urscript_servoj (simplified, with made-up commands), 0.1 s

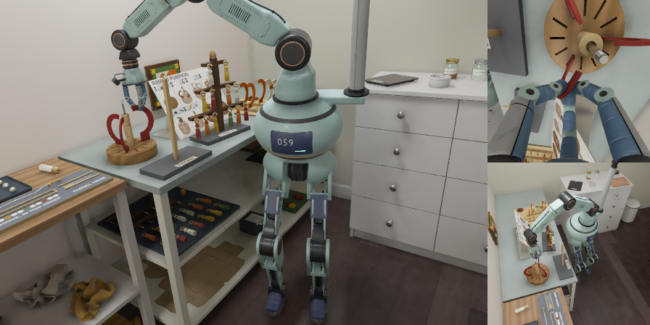R joints 86 47 75 10 60 39, 39 -599 948, 3 5 -100, -65 -76 -6, 1, tips 0 -10 146, 6 5 146, -5 5 146. Torso joints 288. Base. Camera 1241 202 1283, -87 -28 -40, -28 96 -7
servoj([1.4981, 0.8282, 1.3125, 0.1813, 1.0472, 0.6853])
rq_move(254)
set_thumb([0.000, -0.010, 0.146])
set_index([0.006, 0.005, 0.146])
set_middle([-0.005, 0.005, 0.146])
set_torso([0.288])
set_base([0.000, 0.000, 0.0000])

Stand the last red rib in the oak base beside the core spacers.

servoj([1.4970, 0.8351, 1.3159, 0.1825, 1.0363, 0.6843])
rq_move(236)
set_thumb([0.000, 0.007, 0.137])
set_index([-0.013, -0.009, 0.131])
set_middle([0.014, -0.008, 0.131])
